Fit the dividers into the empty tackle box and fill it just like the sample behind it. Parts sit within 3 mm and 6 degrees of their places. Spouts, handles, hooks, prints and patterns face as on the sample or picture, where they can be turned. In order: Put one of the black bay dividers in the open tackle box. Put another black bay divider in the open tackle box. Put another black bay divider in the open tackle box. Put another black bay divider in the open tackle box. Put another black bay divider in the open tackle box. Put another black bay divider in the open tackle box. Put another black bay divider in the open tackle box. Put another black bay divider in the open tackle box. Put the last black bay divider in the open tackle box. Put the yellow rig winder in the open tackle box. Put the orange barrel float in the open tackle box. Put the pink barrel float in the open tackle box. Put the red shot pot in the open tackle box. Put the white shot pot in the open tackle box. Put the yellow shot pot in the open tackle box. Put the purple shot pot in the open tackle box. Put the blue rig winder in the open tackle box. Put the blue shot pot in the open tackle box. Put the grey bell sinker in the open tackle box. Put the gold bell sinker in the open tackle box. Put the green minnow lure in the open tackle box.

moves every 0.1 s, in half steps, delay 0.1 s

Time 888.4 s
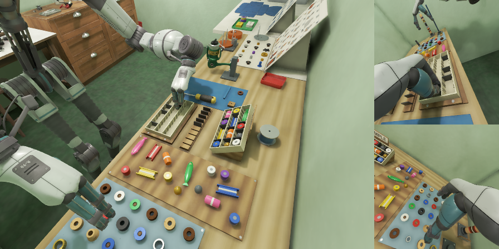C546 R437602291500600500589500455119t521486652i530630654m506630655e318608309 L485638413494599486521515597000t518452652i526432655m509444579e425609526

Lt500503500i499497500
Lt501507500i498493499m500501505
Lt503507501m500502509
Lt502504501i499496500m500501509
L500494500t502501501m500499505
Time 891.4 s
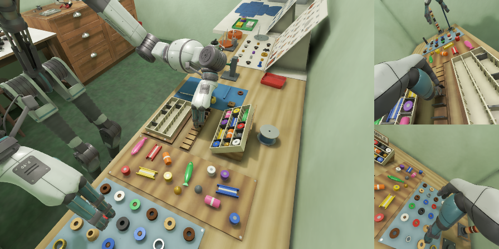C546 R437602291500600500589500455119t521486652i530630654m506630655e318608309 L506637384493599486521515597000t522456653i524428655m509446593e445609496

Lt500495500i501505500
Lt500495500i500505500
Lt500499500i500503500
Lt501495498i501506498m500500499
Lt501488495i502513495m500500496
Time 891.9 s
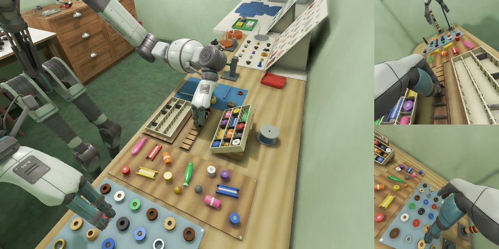C546 R437602291500600500589500455119t521486652i530630654m506630655e318608309 L506637384493599486521515597000t521453654i525432656m509446593e445609496

Lt502482493i503517493
L500498500m500500496
L500484500t502482494i503517493m500500496
L498464501t502483494m500500496
L488454504m500500496
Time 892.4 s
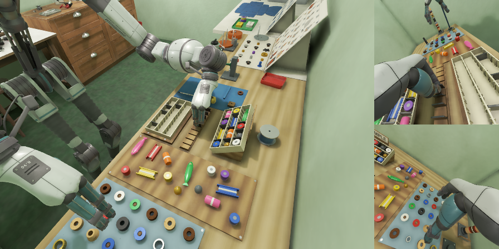C546 R437602291500600500589500455119t521486652i530630654m506630655e318608309 L506636384493599486521515597000t521451653i525434655m509446588e446609496

L475456510
L445470523m500500496
L416486535e450516552
L399498543m500500496e433520563
L397502543500500500500
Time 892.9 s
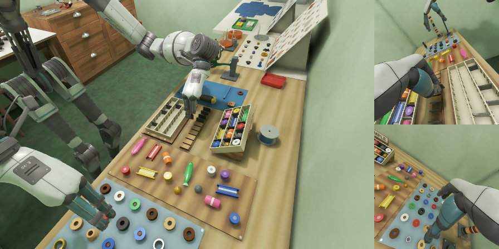C546 R437603291500600501589500455119t521486652i530630654m506630655e318608309 L495627388494599486521515597000t521451653i525434655m509446582e441610504

L418510534m500499498
L445520523
L475518510
L492510503
hold
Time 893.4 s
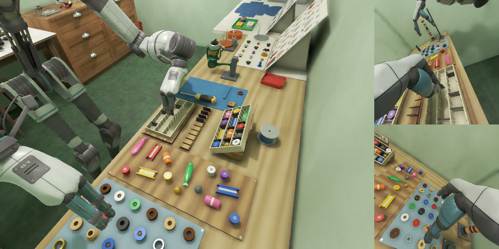C546 R437602291500600501589500455119t521486652i530630654m506630655e318608309 L477630396494599486521515597000t521451653i525434655m509445579e429612516

hold
L500504500
L497508500
L497512500
L500510500
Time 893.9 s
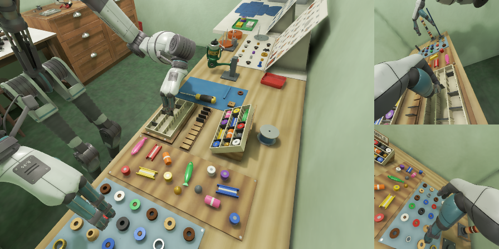C546 R437602291500600500589500455119t521486652i530630654m506630655e318608309 L477631396494599486521515597000t521451653i525434655m509445579e428612516

hold
L500504500
hold
hold
L500512500t503480493i504520492
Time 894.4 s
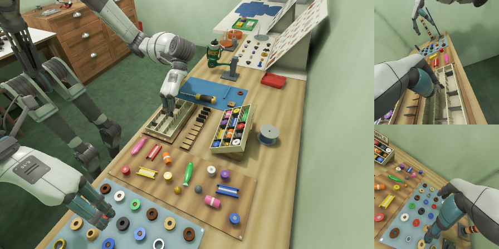C546 R437602291500600500589500455119t521486652i530630654m506630655e318608309 L476632396494599486521515597000t521451653i525434655m509445579e428612516

L500524500t504475490i505525489
L500530500i504526488
L500532500t503476490m500499500
L500530500t505476490
L502532499
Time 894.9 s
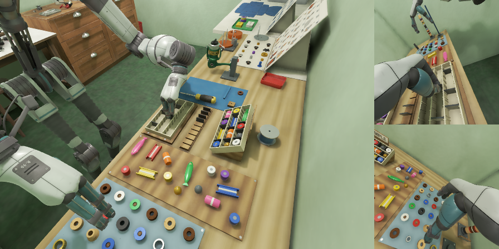C546 R437602291500600500589500455119t521486652i530630654m506630655e318608309 L476637396493599486521515597000t520449652i525434655m509444579e426613516

L502532499
L500536500500498500500t504476490e482510496
L500538500
hold
hold
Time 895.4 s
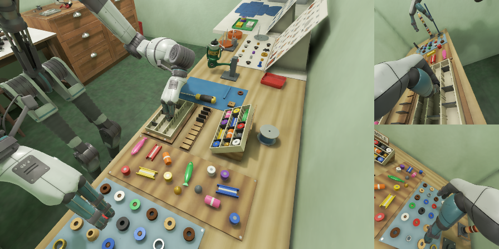C546 R437602291500600500589500455119t521486652i530630654m506630655e317608309 L476640396494599485520516597000t518448652i525433655m509444579e424614516

hold
L502506499
L503490498
L503488498
hold
hold
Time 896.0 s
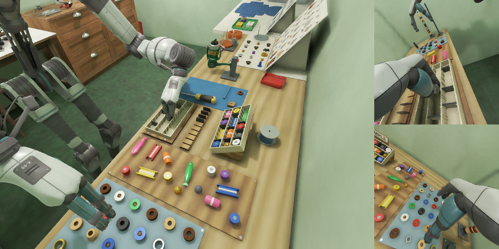C546 R437602291500600500589500455119t521486652i530630654m506630655e318608309 L476639396493599486520515597000t518449652i525434655m509444579e425614516

hold
hold
Lt504484494i503517493
Lt501496499i501504499
Lt500501500i500499500
hold
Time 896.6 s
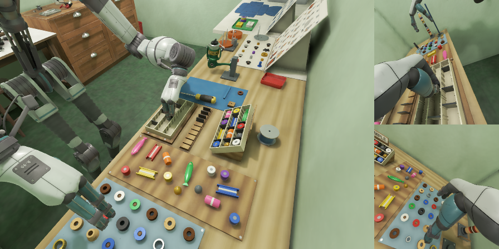C546 R437602291500600500589500455119t521486652i530630654m506630655e318608309 L476638396494599486520515597000t518450652i525433655m509444579e425614516

Li500499500
Lt500500499
Lt500503499i499497499
Lt502507500i499493499m500501505
Lt503507501i499493499m500502509
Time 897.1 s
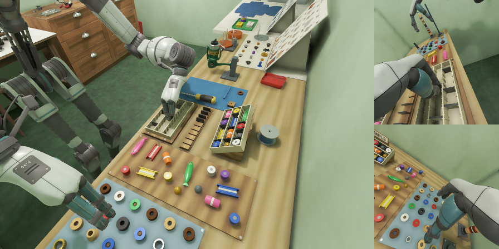C546 R437602291500600500589500455119t521486652i530630654m506630655e318608309 L477638396494599486520515597000t518452652i525431655m509444579e425614516

Lt502504501i499496500m500504507
L500494500t502501501m500500506
L500472500m500499506
L510454500
L541458493
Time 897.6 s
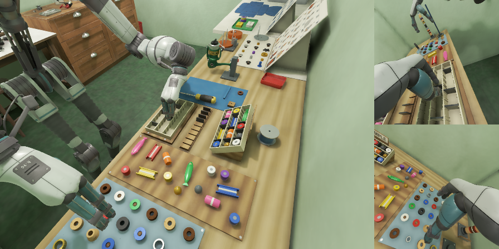C546 R437602291500600500589500455119t521486652i530630654m506630655e318608309 L476636396494599486520515597002t521458653i524425655m509446589e426613516

L576472486e554490462
L602488481e565488447
L611498479501502502500e568484444
L605504478
L588510482
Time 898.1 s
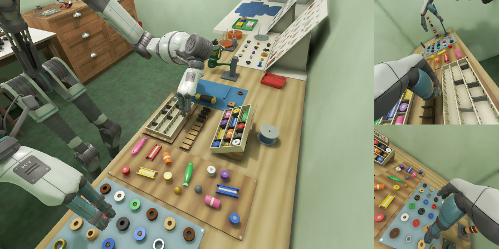C546 R437602291500600500589500455119t521486652i530630654m506630655e318609309 L496630392493599486520515597003t521458653i524425655m509445592e440610506

L554520491
L522526496
L504532499
L500528500
L498516501
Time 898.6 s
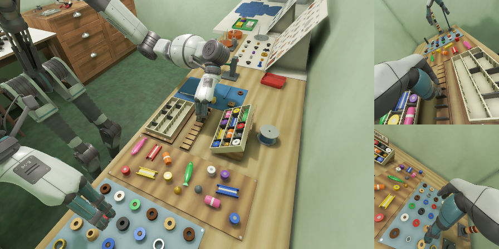C546 R437602291500600500589500455119t521486652i530630654m506630655e318609309 L509635390493599486521515597003t521458653i524425655m509445592e446608499

hold
hold
Lt500502500
L500502500t500501500i500499500
Lt499497500i500503500
Lt500497501
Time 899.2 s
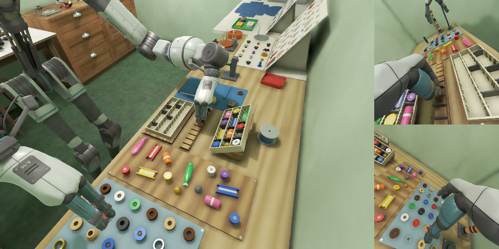C546 R437602291500600500589500455119t521486652i530630654m506630655e318609309 L509637390493599486521515597001t522457653i524425655m509445592e446608500

hold
Lt500496500i500504500
Lt500495500
Lt500495500i501504501
Lt500498500i501504500
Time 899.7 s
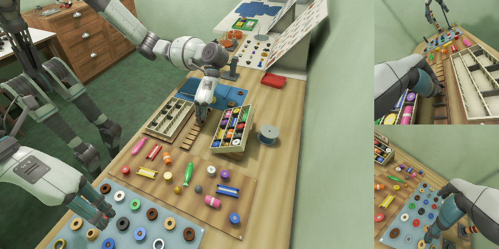C546 R437602291500600500589500455119t521486652i530630654m506630655e318609309 L509637390493599486521515597000t521452653i524429655m509445592e446608500

Lt501496498i501505498
Lt501489495i502511495m500500497
L500500500t502482493i503516493m500501496
L500486500
L500468500i502515494m500500496
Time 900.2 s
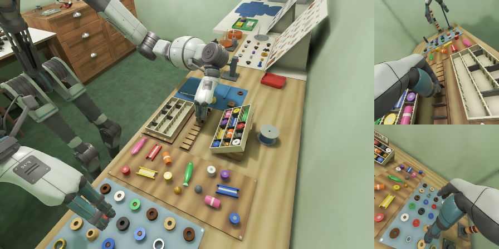C546 R437602291500600500589500455119t521486652i530630654m506630655e318609309 L509637390493599486521515597000t522450653i526432654m509446589e446608500

L493456498m500500496
L482456496t502485494m500500496
L455466492m500500496
L425480485
L401496481m500500496e450526514
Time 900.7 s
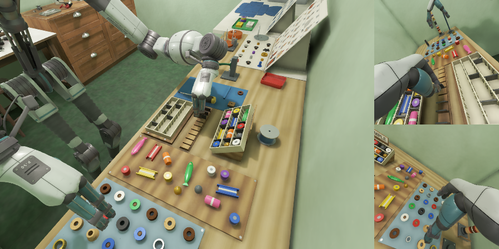C546 R437602291500600500589500455119t521486652i530630654m506630655e318609309 L505627389494599486521515597000t521449652i525432654m509446584e447607501

L393498480e446528512
L393500480e446526512
L397502482500500500500m500499498
L416510484
L443518489
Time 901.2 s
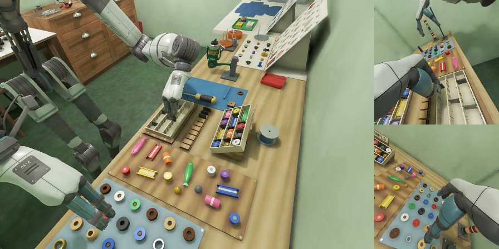C546 R437602291500600500589500455119t521486652i530630654m506630655e318608309 L478627384494599486520515597000t521449652i525432654m509446580e434614505

L472516494
hold
L500502500
hold
hold
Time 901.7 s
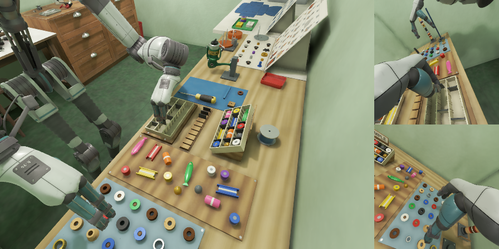C546 R437602291500600500589500455119t521486652i530630654m506630655e318608309 L470629382494599486520515597000t521449652i525432654m509445579e429615506

L501504502497500500500
L500510503496500501500
L500514503
L500512503
L500508500
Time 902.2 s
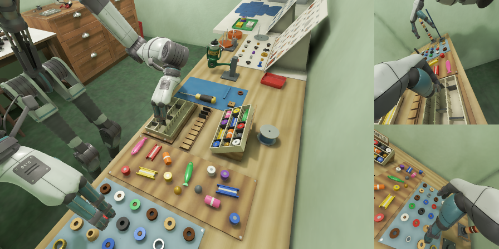C546 R437602291500600500589500455119t521486652i530630654m506630655e318608309 L470631383493599484520517596000t521449652i525432654m509445579e428616507

hold
hold
hold
L500512500t504482493i503518493m500499500
L500522500t504477491i504522490
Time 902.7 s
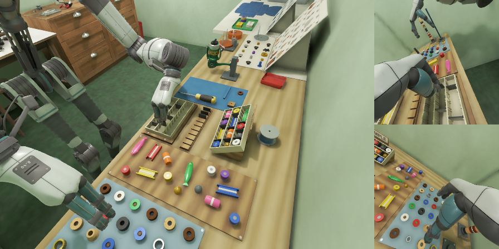C546 R437602291500600500589500455119t521486652i530630654m506630655e318608309 L470632383493599484520517596000t521449652i525432654m509445579e427616507

L500530500t504476490i504523489
L500530500
L500532500
L498532501
L498532501
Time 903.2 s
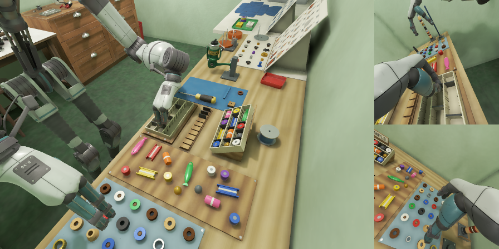C546 R437602291500600500589500455119t521486652i530630654m506630655e318608309 L470637383493599484520517596000t523448652i529432654m509444579e426616507

L497534500e483508498
L497534500
hold
hold
L500504497
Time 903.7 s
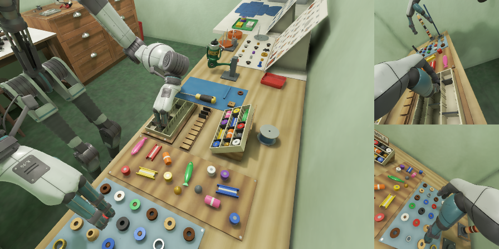C546 R437602291500600500589500455119t521486652i530630654m506630655e317608309 L470640383493598483520518596000t520446651i530432654m509444579e424617507

L500488497
L500488497
L500490500
hold
hold
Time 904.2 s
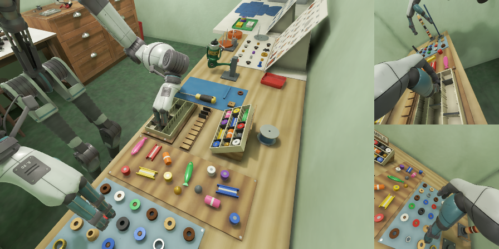C546 R437602291500600500589500455119t521486652i530630654m506630655e318608309 L470638383493599484520517596000t520447651i530432654m509444579e425617507

hold
Lt503484494i499518492
Lt501495498i499505498
Lt500501500i500499500
hold
Lt501501500i501500500
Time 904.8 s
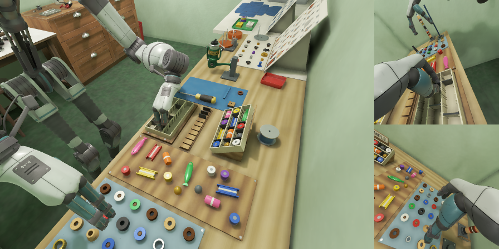C546 R437602291500600500589500455119t521486652i530630654m506630655e318608309 L470638383493599484520517596000t519449652i529430655m509444579e425617507

Li501500500
Lt501502500i501498500
hold
L500500500
Lt501504500i498499500m500501504
L500494500t501505501i496499500m500502508
L500474500t501506501i497498500m500502509
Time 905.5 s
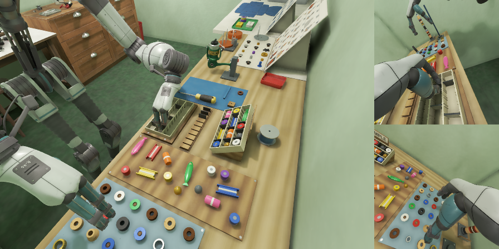C546 R437602291500600500589500455119t521486652i530630654m506630655e318608309 L470638383493599484521517596000t520451652i530428655m509444580e425617507

L507456502i496498500m499501509
L536458510
L566470519m500499504
L595486530t501501500i499500500e549480494
L608496534501500502500t500501501e551478493
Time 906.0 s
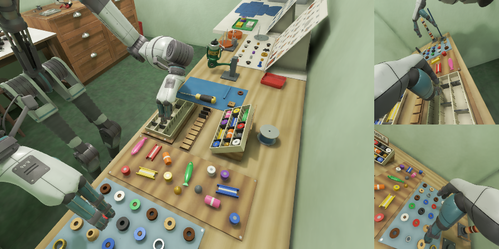C546 R437602291500600500589500455119t521486652i530630654m506630655e318608309 L477630385494599484521517596001t521457653i525426655m508446591e431614507

L613500533m500500501e553474489
L612498532502500499500e553470489
L600506531e547474489
L582512527503500500500
L551518516
